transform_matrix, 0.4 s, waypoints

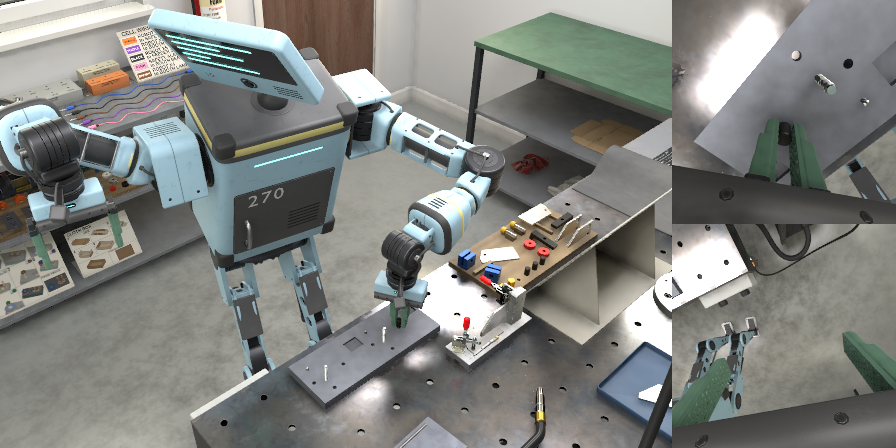R 337 -482 426, 0 0 -100, 0 -100 0, 110. L 435 122 43, 0 0 -100, -76 -66 0, 12. Base. Camera 1329 -505 1125, -71 37 -59, 48 88 -2
right matrix: 1.000 0.000 0.001 0.337 0.000 -1.000 0.001 -0.482 0.001 -0.001 -1.000 0.426; gripper: 0.110
left matrix: 0.655 -0.756 0.003 0.435 -0.756 -0.655 -0.001 0.122 0.003 -0.002 -1.000 0.043; gripper: 0.012
base: 0.000 0.000 0.000

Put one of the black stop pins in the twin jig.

right matrix: 1.000 0.000 0.001 0.337 0.000 -1.000 0.000 -0.482 0.001 0.000 -1.000 0.425
left matrix: 0.662 -0.749 0.004 0.435 -0.749 -0.662 -0.001 0.122 0.004 -0.002 -1.000 0.035; gripper: 0.000
